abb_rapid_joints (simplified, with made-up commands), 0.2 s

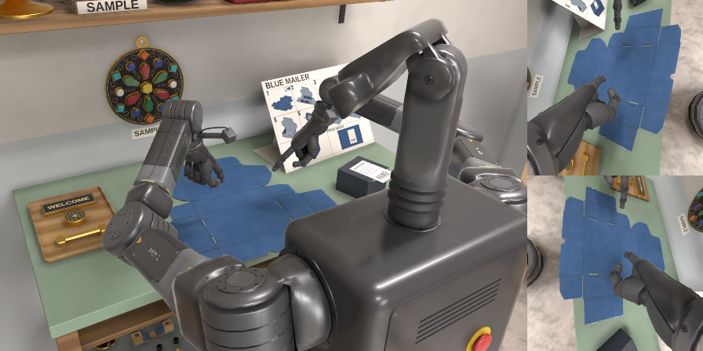R joints 83 44 -69 72 87 -83 -23, 565 -282 952, -20 -23 -95, 61 73 -31, 0, tips 39 83 86, 27 144 97, 5 40 64, -10 37 58, -21 37 55. L joints 75 7 -50 62 57 -93 -8, 582 33 951, -20 24 -95, -61 73 31, 0, tips 39 -83 86, 27 -143 97, 5 -40 64, -10 -37 59, -21 -38 54. Torso joints 277. Base. Camera -300 414 1569, 73 -46 -51, -52 -86 4
T_ROB_R: MoveAbsJ [83.1,43.6,-69.5,72.2,86.6,-83.1,-23.4], v10, fine, tool0;
T_ROB_R: g_MoveTo 0.0;
T_ROB_R: Set_thumb [39.4,83.1,85.8];
T_ROB_R: Set_index [27.2,143.8,96.5];
T_ROB_R: Set_middle [5.3,40.0,63.7];
T_ROB_R: Set_ring [-10.0,37.3,58.1];
T_ROB_R: Set_little [-21.3,37.5,54.5];
T_ROB_L: MoveAbsJ [75.4,7.3,-50.1,61.8,57.4,-93.0,-8.3], v10, fine, tool0;
T_ROB_L: g_MoveTo 0.0;
T_ROB_L: Set_thumb [38.9,-83.3,85.9];
T_ROB_L: Set_index [26.8,-143.4,96.5];
T_ROB_L: Set_middle [5.1,-40.5,64.2];
T_ROB_L: Set_ring [-10.1,-37.4,58.8];
T_ROB_L: Set_little [-21.2,-37.9,54.2];
Set_torso [277.3];
Set_base [0.0,0.0,0.0];

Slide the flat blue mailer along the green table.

T_ROB_R: MoveAbsJ [80.1,42.9,-63.5,73.0,82.9,-85.8,-23.3], v150, fine, tool0;
T_ROB_R: Set_thumb [39.6,83.3,85.2];
T_ROB_R: Set_middle [5.4,40.0,63.6];
T_ROB_R: Set_ring [-10.1,37.2,58.2];
T_ROB_R: Set_little [-21.0,37.5,54.4];
T_ROB_L: MoveAbsJ [74.2,6.6,-47.1,63.3,54.4,-94.8,-8.6], v150, fine, tool0;
T_ROB_L: Set_thumb [39.1,-82.8,85.4];
T_ROB_L: Set_index [26.9,-143.5,96.4];
T_ROB_L: Set_middle [5.1,-39.9,64.7];
T_ROB_L: Set_ring [-10.3,-37.3,58.9];
T_ROB_L: Set_little [-20.2,-37.5,54.5];
Set_torso [261.4];
